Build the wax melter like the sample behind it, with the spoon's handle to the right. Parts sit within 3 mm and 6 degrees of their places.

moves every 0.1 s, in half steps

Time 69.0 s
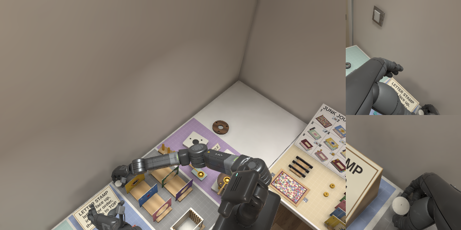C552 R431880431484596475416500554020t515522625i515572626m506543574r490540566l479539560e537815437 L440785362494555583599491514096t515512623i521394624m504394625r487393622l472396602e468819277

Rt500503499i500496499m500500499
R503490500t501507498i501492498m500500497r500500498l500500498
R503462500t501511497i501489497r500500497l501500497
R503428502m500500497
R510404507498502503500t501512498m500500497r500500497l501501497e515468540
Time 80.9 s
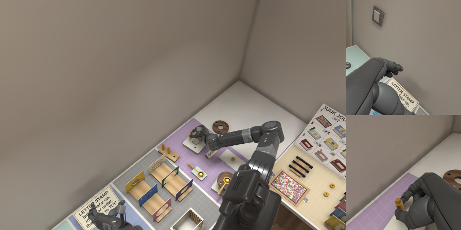C552 R533867504435573522534502594003t515534624i516558626m506545563r490542556l478542551e624797458 L441785363494555583599491514096t515512623i521394624m504394625r487393622l472396602e468819277

hold
R498498499
R497500498501502498500
R497502498
R497502498
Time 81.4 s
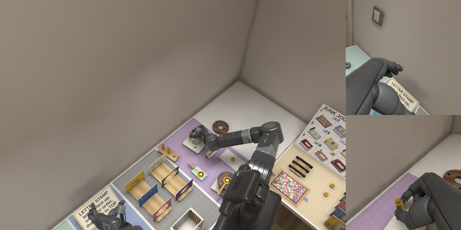C552 R532867504436573523535501594003t515534624i516558626m506545563r490542556l478542551e623799458 L441785363494555583599491514096t515512623i521394624m504394625r487393622l472396602e468819277

R500502497
R500502497
R501504498
R501504498
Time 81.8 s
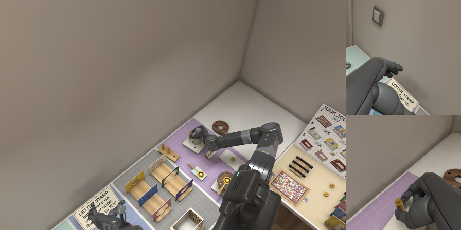C552 R532868504436573523535501594003t515534624i516558626m506545563r490542556l478542551e623800458 L441785363494555583599491514096t515512623i521394624m504394625r487393622l472396602e468819277

R501506498
R500506497
R498504499
hold
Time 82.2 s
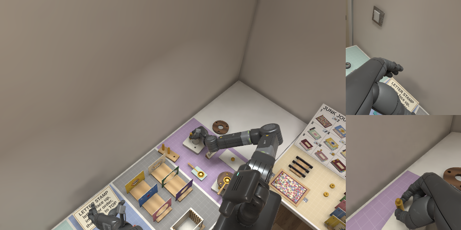C552 R532870504436573523535501594003t515534624i516558626m506545563r490542556l478542551e623801457 L441785363494555583599491514096t515512623i521394624m504394625r487393622l472396602e468819277

R500498497
hold
hold
R498498499t501507498i501493498
Rt500501500i500499500
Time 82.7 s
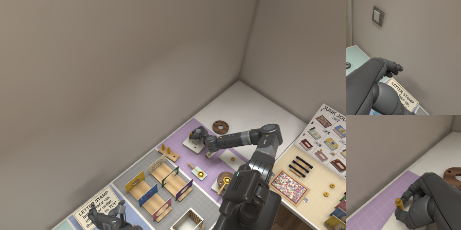C552 R532870504436573523535501594003t515533624i516558626m506545563r490542556l478542551e623801457 L441785363494555583599491514096t515512623i521394624m504394625r487393622l472396602e468819277

Rt500499500i500501500
Rt500498500i500501500
Rt500498500i500502500
Rt500498500i499503500
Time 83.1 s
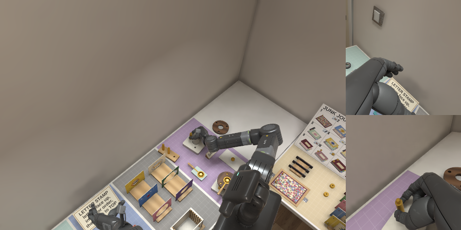C552 R532870504436573523535501594007t515531624i516560626m506545563r490542556l478542551e623801457 L441785363494555583599491514096t515512623i521394624m504394625r487393622l472396602e468819277

Rt500495500i499507499m500500502r500498502l500499501
Rt500496500m500499507r500498506l501498505
Ri500504500m500499505r500500505l500499504
Rm500499507r500500504l500499503
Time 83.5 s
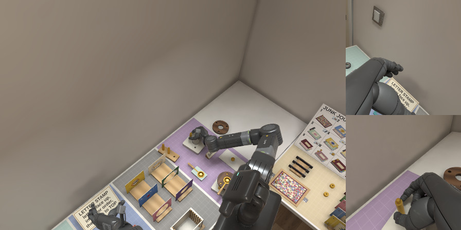C552 R532870504436573523535501594013t515527624i515567625m507544568r490541561l478540555e623801457 L441785363494555583599491514096t515512623i521394624m504394625r487393622l472396602e468819277

R502484497m500500505r500500502l501498503
R511456495m500500505r500500502l501498503
R509434487500498500500r500500502
R492428473500494500500m500500502r500500502
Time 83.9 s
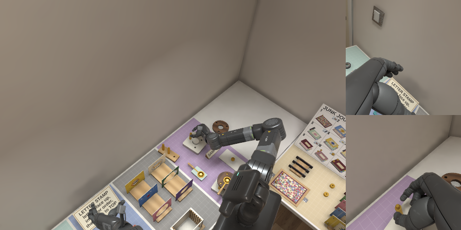C552 R534861502436573522534501594013t515527624i515567626m507544573r490541564l479538558e625793459 L441785363494555583599491514096t515512623i521394624m504394625r487393622l472396602e468819277

R466444458500490500500r500500502l500501501
R437468443500486500500r500500502e486528500
R417486434500482500500l500501501
R412492430500480500500r500499501
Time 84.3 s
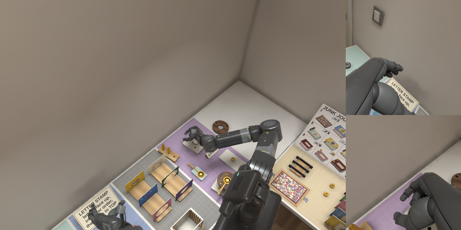C552 R520855490434573515523501597013t515527624i515567626m507544574r490541566l479539559e622796460 L441785363494555583599491514096t515512623i521394624m504394625r487393622l472396602e468819277

R415498433500482500500
R421506442503484500500
R435520456502488501500
R459534478500494500500e468542487
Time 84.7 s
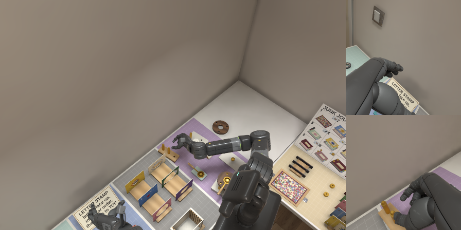C552 R505858479433573509513500599013t515527624i515567626m507544574r490540566l479539559e613812456 L440785362494555583599491514096t515512623i521394624m504394625r487393622l472396602e468819277

R479534495e481522492
R493518500
hold
hold
hold
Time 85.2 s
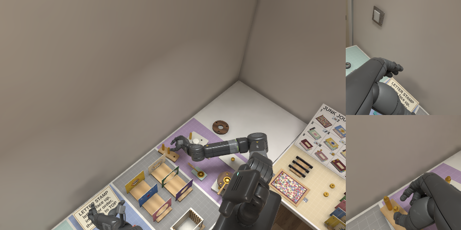C552 R503862479433573509513500599013t515527624i515567626m507544574r490540566l479539559e610815454 L441785363494555583599491514096t515512623i521394624m504394625r487393622l472396602e469819277

hold
R494520501
R486542502502500501500
R484546501
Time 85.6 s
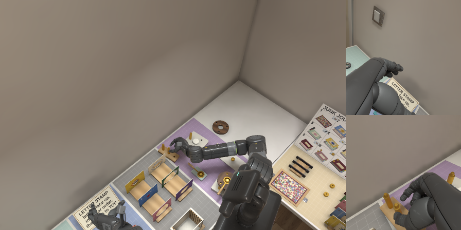C552 R501867479432573509513500599013t515527624i515567626m507544574r490540566l479539559e608818453 L441785363494555583599491514096t515512623i521394624m504394625r487393622l472396602e469819277

R486534500t500502500i500496500
R491520499t500504500i500494500
R496508499t500504500i500494500
R500502500t500504500i500494500
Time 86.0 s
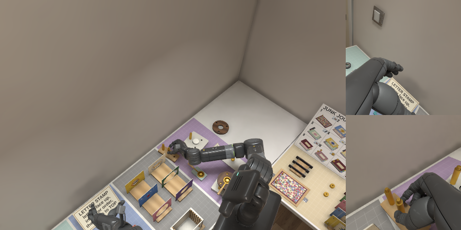C552 R500871479432573509513500599007t515530624i515561626m507544574r490540566l479539559e606822451 L440785363494555583599491514096t515512623i521394624m504394625r487393622l472396602e469819277

Rt500504500i501494500
Rt500504500i501494500
Rt500499500i500497499
Rt501505498i501493497m500500499r500500499
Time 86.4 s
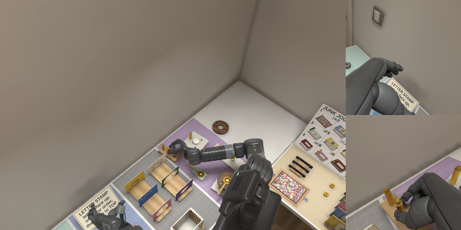C552 R500871479432573509513500599005t515531625i516558626m507544574r490540566l479539559e606822451 L440785363494555583599491514096t515512623i521394624m504394625r487393622l472396602e469819277

Rt501510497i502489496m500500497r500500497l500500497
Rt501514496i502488496l501500497
Rm500500497r500500497
R500490497t501513496i502488495m500500497r500500497l501501498
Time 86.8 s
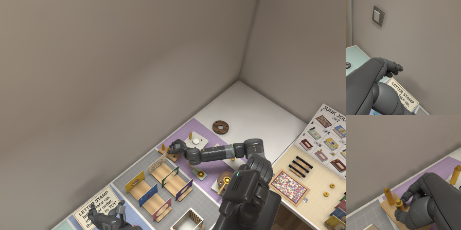C552 R500871479432573509513500599003t515532624i516557626m507544571r490540563l479539556e606822451 L440785363494555583599491514096t515512623i521394624m504394625r487393622l472396602e469819277

R500478497m500500497l501501498
R504464501500500503500t502513496m500500497r500500497l500500498
R513452502503502507500m500500497r500500497l500500498e520474517
R533456506508504513500
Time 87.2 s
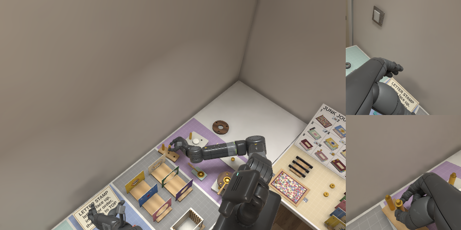C552 R502864480430571511514499599003t515532624i516557625m507544567r490540559l479540554e608819453 L440785363494555583599491514096t515512623i521394624m504394625r487393622l472396602e468819277

R553474508514508522500m500500497r500501497l500501498
R571490511516510526500e569490475
R581494514514510525500m500500497l500501498e577504454
R587492515508512513500e579504448
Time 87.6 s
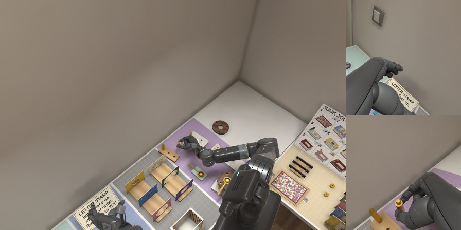C552 R517861483421557522522492597003t515533624i516557625m507544564r491541557l478541552e622816448 L441785363494555583599491514096t515512623i521394624m504394625r487393622l472396602e468819277

R592492519497516498500i502488496m500501498r499501499l500501499e572492458
R584488520488514486500e557476475
R570488518482512477500e541462495
R556498515482510477500r500502499
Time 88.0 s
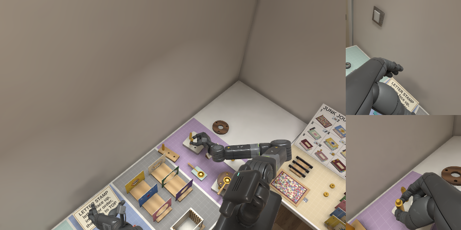C552 R534859487430567524530498595003t515533624i517557626m507545563r490541556l478542551e635812443 L441785362494555583599491514096t515512623i521394624m504394625r487393622l472396602e468819277

R541514512484508481500
R525526506489504487500
R510532503
R501528498
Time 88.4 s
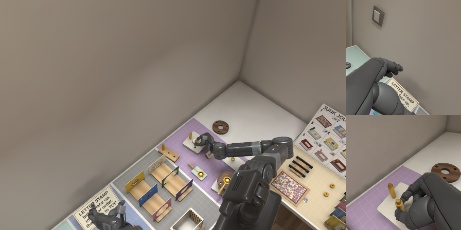C552 R539866489435573521533502594003t515533624i517557626m507545563r490543556l478542551e636808444 L441785363494555583599491514096t515512623i521394624m504394625r487393622l472396602e469819277

R498512499
hold
hold
Rt503512496
R500498497498502499500
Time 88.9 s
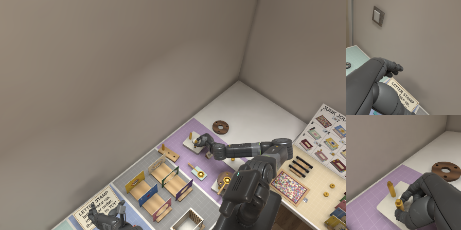C552 R539867489435573521533502594003t515533624i517557626m507545563r490543556l478542551e636810443 L441785363494555583599491514096t515512623i521394624m504394625r487393622l472396602e468819277

R498498496496502499500
R498500496496500499500
R498502499
hold
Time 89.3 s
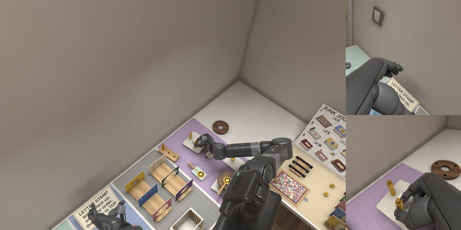C552 R539867488436574520533504594003t516533624i517557626m507545563r490543556l478542551e635809444 L441785363494555583599491514096t515512623i521394624m504394625r487393622l472396602e469819277

R498502499
R498502499
R500504500
R500504500
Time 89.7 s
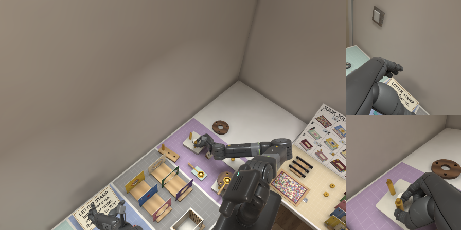C552 R539868489436574520533504594003t516533624i517557626m507545563r490543556l478542551e635810443 L441785363494555583599491514096t515512623i521394624m504394625r487393622l472396602e469819277

R500506497
R500508497e497502500
R498498499e502498501
R498496499
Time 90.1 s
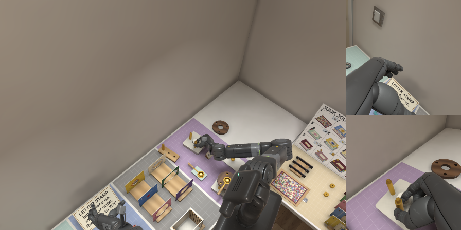C552 R539868489436574520533504594003t517533624i517558626m507545563r490543556l478542551e635810443 L441785362494555583599491514096t515512623i521394624m504394625r487393622l472396602e469819277

hold
hold
hold
hold
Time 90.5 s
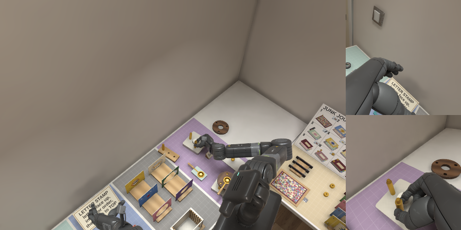C552 R539868489436574520533504594003t517533624i517558626m507545563r490543556l478542551e635810443 L441785363494555583599491514096t515512623i521394624m504394625r487393622l472396602e468819277

R498494499
R498490499
hold
hold
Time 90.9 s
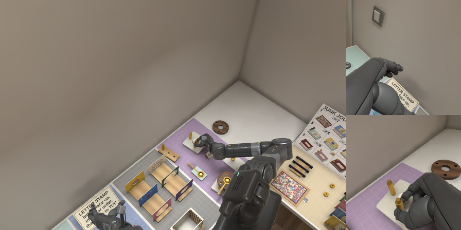C552 R539867488436574520533504594003t517533624i517558626m507545563r490543556l478542551e635810443 L441785363494555583599491514096t515512623i521394624m504394625r487393622l472396602e468819277

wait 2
R500498497501500498500
R500498497507500497500
R500498497511500495500
R500498497511498495500
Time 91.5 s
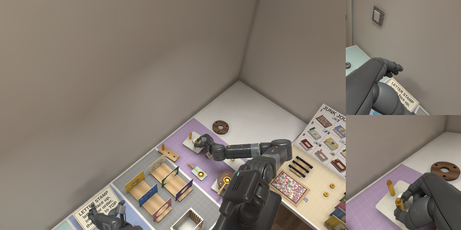C552 R539867488437574523533500594003t517533624i517558626m507545563r490543556l478542551e635811442 L441785363494555583599491514096t515512623i521394624m504394625r487393622l472396602e468819277

R498500499
R498502499500500500500
R498502499
R498502499
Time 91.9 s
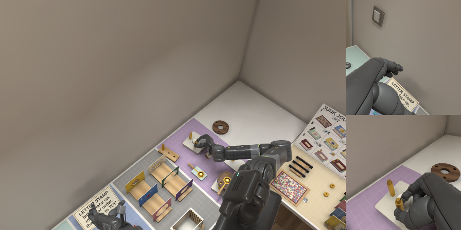C552 R539868488438575524533498594003t517533624i517558626m507545563r490543556l478542551e635812442 L441785363494555583599491514096t515512623i521394624m504394625r487393622l472396602e468819277

R498502499
R498504499
R500506497
R501508498
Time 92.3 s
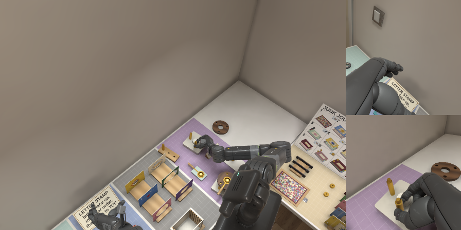C552 R539869488438575524533498594003t517533624i517558626m507545563r490543556l478542551e635813441 L441785363494555583599491514096t515512623i521394624m504394625r487393622l472396602e468819277

R500506500
R498504499
hold
hold
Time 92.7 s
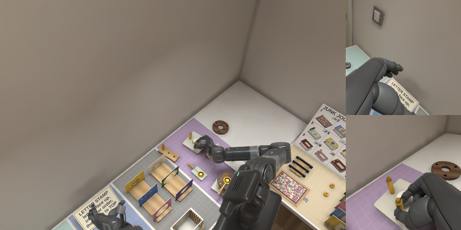C552 R539870488438574524533498594003t517533624i517558626m507545563r490543556l478542551e635814441 L441785362494555583599491514096t515512623i521394624m504394625r487393622l472396602e468819277

Rt500511497i501486495
Rt500509498i501490497
Rt500503499i500497499
Rt501500500i501501500
Rt500499500i500501500
Rt500498500i500502500
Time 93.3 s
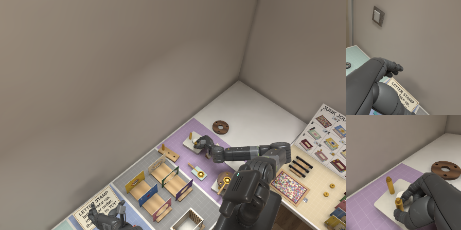C552 R539871488438574524533498594006t517532624i517560626m507545563r490543556l478542551e635814441 L441785362494555583599491514096t515512623i521394624m504394625r487393622l472396602e469819277

Rt500497500i500502500
Rt500494500i500507500m500500502r500499501l500499501
Rt499495500i499507499r500499502
Rt499498500m500499507r500498506l501498505
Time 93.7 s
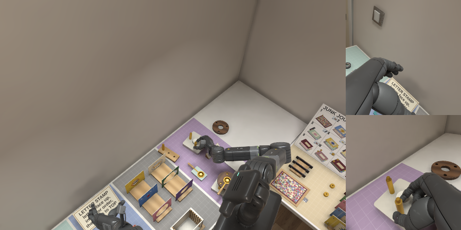C552 R539871488438575524533498594014t517526624i516566625m507545564r490542557l478541552e635814441 L441785362494555583599491514096t515512623i521394624m504394625r487393622l472396602e468819277

Ri499502500r500499504l500499503
R501492498t499501500m499500506r500499503l501499506
R507470497m499500502r500498503e509474511
R509444494t499500501m500500502r500498503l501499504e515456520
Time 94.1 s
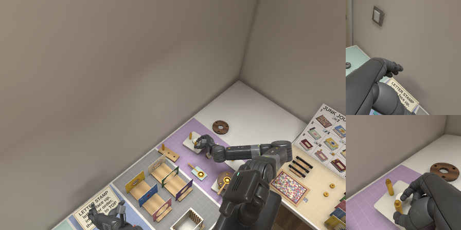C552 R540867488438574524533498594014t516527624i515567626m506544571r490540562l479539558e635812441 L441785363494555583599491514096t515512623i521394624m504394625r487393622l472396602e469819277

R497432490m500500502r500499503l500500502e507456525
R476436488r500500502l500500501e494474525
R443456491500498500500m500500502
R413480492499498502500m500500502r500501501
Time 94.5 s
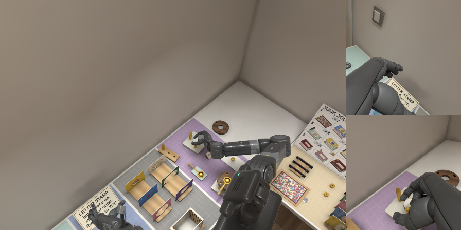C552 R532856486437574523532498595014t515527625i515567626m506544573r490539565l479539559e633808447 L441785362493555583599491514096t515512623i521394624m504394625r487393622l472396602e469819277

R397492493499496502500r500501501
R394494491499496502500m500500501r500501501
R395494489e405562499
R398494489499498502500e404550498
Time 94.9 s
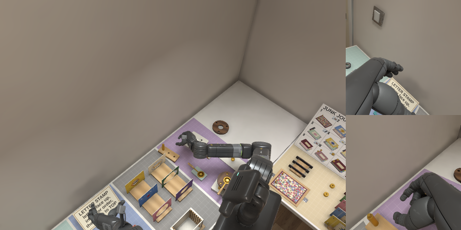C552 R510855484436574521530499595014t515527625i515567626m506544574r490540566l479539559e614823447 L441785363493555583599491514096t515512623i521394624m504394625r487393622l472396602e468819277

R407504493499496502500e414540493
R422516496e428534488
R450528498e453526486
R474534501e476516488
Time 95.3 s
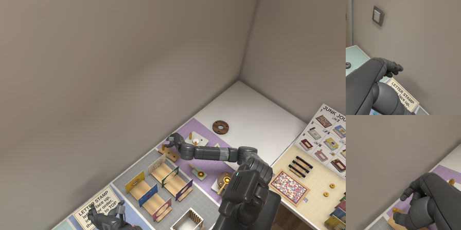C552 R496860483436574520529500596014t515527625i515567626m506544574r490540566l479539559e598830445 L440786362494555583599491514096t515512623i521394624m504394625r487393622l472396602e469819277

R492522501
hold
R503500500
hold
